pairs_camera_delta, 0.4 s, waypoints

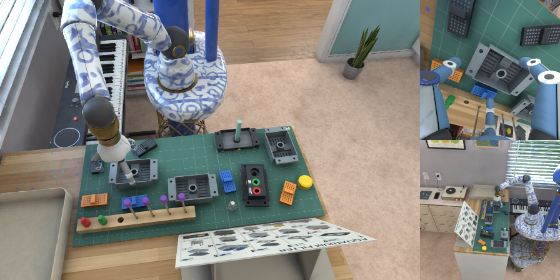R -274 85 911, -2 60 80, 99 -7 8, 114, tips 0 -65 147, 56 33 147, -56 33 147. Base. Camera 873, 2 -59 -81

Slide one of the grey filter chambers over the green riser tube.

position x=+1 y=+18 z=+31 rotation rx=+0.4 ry=+0.0 rz=+0.6 grip=+1 thumb thumb_x=+0 thumb_y=+0 thumb_z=+0 index index_x=+0 index_y=+0 index_z=+0 middle middle_x=+0 middle_y=+0 middle_z=+0 | base forward=+0 left=+0 turn_left=+0.0
